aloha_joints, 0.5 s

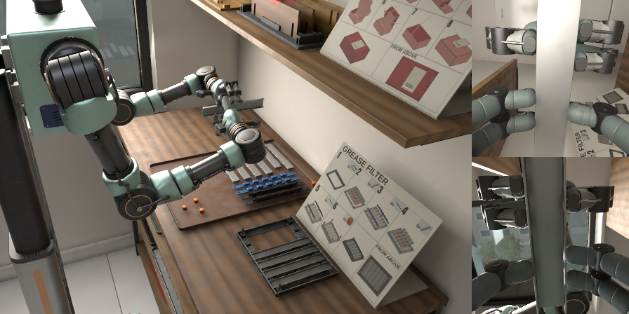R joints 10 -3 99 87 -90 109, 466 10 392, 0 100 0, -1 0 -100, 23, tips 0 -21 129, 12 19 130, -12 19 130. L joints 19 -1 86 89 -90 -73, 519 -3 393, 0 -100 -1, -3 1 -100, 24, tips 0 22 129, 12 -19 130, -12 -19 130. Torso joints 945. Base. Camera 25 -1093 974, 35 77 -53, 92 -40 2
[0.337, -0.017, 1.503, 1.546, -1.572, -1.278, 0.19, 0.000, 0.022, 0.129, 0.012, -0.019, 0.130, -0.012, -0.019, 0.130, 0.169, -0.045, 1.723, 1.522, -1.576, 1.902, 0.18, 0.000, -0.021, 0.129, 0.012, 0.019, 0.130, -0.012, 0.019, 0.130, 0.945, 0.000, 0.000, 0.000]

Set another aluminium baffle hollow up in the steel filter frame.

[0.337, -0.017, 1.503, 1.546, -1.572, -1.278, 0.26, 0.000, 0.025, 0.129, 0.012, -0.025, 0.130, -0.012, -0.024, 0.130, 0.169, -0.045, 1.723, 1.522, -1.576, 1.902, 0.07, 0.000, -0.014, 0.125, 0.012, 0.012, 0.127, -0.012, 0.013, 0.128, 0.945, 0.000, 0.000, 0.000]
